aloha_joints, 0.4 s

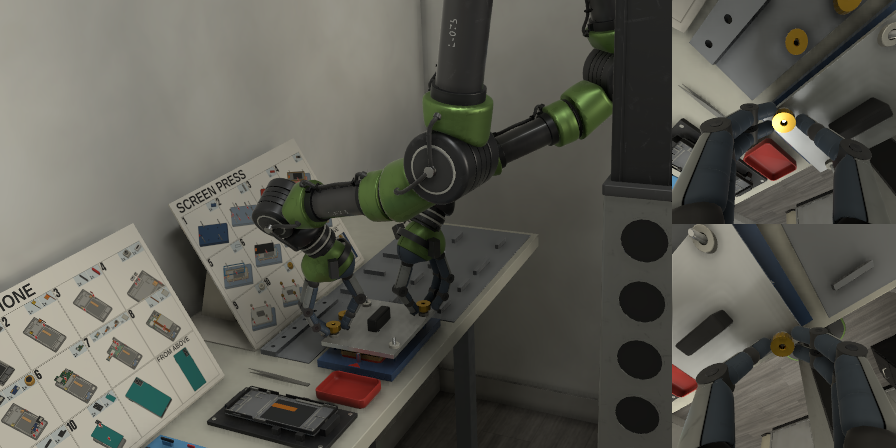R joints -43 -20 94 19 -37 151, 277 -7 866, 0 0 -100, -48 -88 0, 21, tips 0 -22 145, 12 17 146, -12 16 146. L joints -8 1 75 31 -101 52, 391 119 866, 0 0 -100, -71 -70 0, 21, tips 0 21 145, 12 -17 146, -12 -17 146. Torso joints 843. Base. Camera -354 1346 1599, 47 -80 -36, -87 -48 -8
[-0.145, 0.009, 1.314, 0.547, -1.756, 0.907, 0.17, 0.000, 0.021, 0.145, 0.012, -0.017, 0.146, -0.012, -0.017, 0.146, -0.755, -0.358, 1.647, 0.332, -0.644, 2.629, 0.17, 0.000, -0.022, 0.145, 0.012, 0.017, 0.146, -0.012, 0.016, 0.146, 0.843, 0.000, 0.000, 0.000]

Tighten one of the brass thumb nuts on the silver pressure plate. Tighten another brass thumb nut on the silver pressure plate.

[-0.103, -0.132, 1.460, 0.716, -1.318, 1.483, 0.22, 0.000, 0.023, 0.145, 0.012, -0.022, 0.146, -0.012, -0.022, 0.146, -0.598, -0.259, 1.573, 0.715, -1.172, 1.644, 0.21, 0.000, -0.024, 0.145, 0.012, 0.020, 0.146, -0.012, 0.019, 0.146, 0.843, 0.000, 0.000, 0.000]
